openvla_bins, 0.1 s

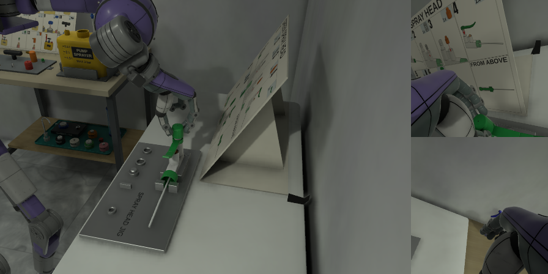R -293 -128 339, -3 83 56, 86 30 -41, 96, tips 15 -12 123, 21 106 124, 4 106 125, -13 107 122. L -59 -20 738, -2 83 55, -87 25 -42, 21, tips 15 -28 124, 24 -64 125, 6 -64 125, -10 -40 66. Camera 508, 3 -83 -56

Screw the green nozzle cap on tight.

128 128 128 128 128 128 255 128 128 128 128 128 128 128 128 128 128 128 128 128 128 128 128 161 151 3 129 122 125 128 131 127 128 131 126 128 128 127
